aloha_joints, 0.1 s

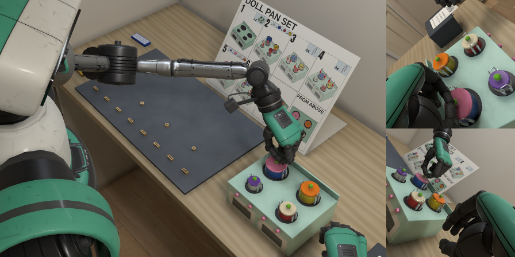R joints 23 22 -1 83 84 -74 -70, 538 -171 136, 21 46 -87, 36 79 50, 12, tips 15 33 124, 21 60 125, 4 61 125, -12 61 122, -28 63 109. L joints 53 29 -50 74 77 -66 -43, 562 91 114, 0 -1 -100, -35 94 -1, 0, tips 17 -39 105, 19 -51 107, 6 -44 68, -10 -41 61, -21 -40 55. Torso joints 291. Base. Camera 99 -584 1029, 24 66 -71, 94 -34 0
[0.930, 0.510, -0.870, 1.296, 1.337, -1.146, -0.757, 0.00, 0.017, -0.039, 0.105, 0.019, -0.051, 0.107, 0.006, -0.044, 0.068, -0.010, -0.041, 0.061, -0.021, -0.040, 0.055, 0.403, 0.384, -0.025, 1.443, 1.461, -1.292, -1.221, 0.13, 0.015, 0.033, 0.124, 0.021, 0.060, 0.125, 0.004, 0.061, 0.125, -0.012, 0.061, 0.122, -0.028, 0.063, 0.109, 0.291, 0.000, 0.000, 0.000]

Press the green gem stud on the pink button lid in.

[0.964, 0.491, -0.870, 1.307, 1.325, -1.174, -0.716, 0.00, 0.017, -0.041, 0.105, 0.019, -0.050, 0.107, 0.006, -0.044, 0.069, -0.011, -0.041, 0.061, -0.021, -0.040, 0.055, 0.403, 0.384, -0.024, 1.443, 1.462, -1.292, -1.222, 0.13, 0.015, 0.033, 0.124, 0.021, 0.060, 0.125, 0.004, 0.061, 0.125, -0.013, 0.061, 0.122, -0.028, 0.063, 0.109, 0.292, 0.000, 0.000, 0.000]
